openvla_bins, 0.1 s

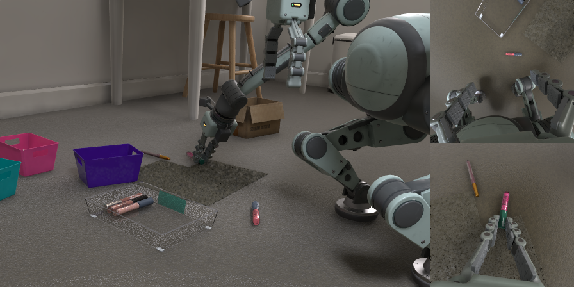R -40 37 1300, -36 65 67, 87 -2 49, 16. L 120 -112 828, -5 97 25, -21 -26 94, 116. Camera 391, 5 -97 -25

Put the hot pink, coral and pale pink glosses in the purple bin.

128 125 127 128 128 128 22 128 128 128 128 128 128 255
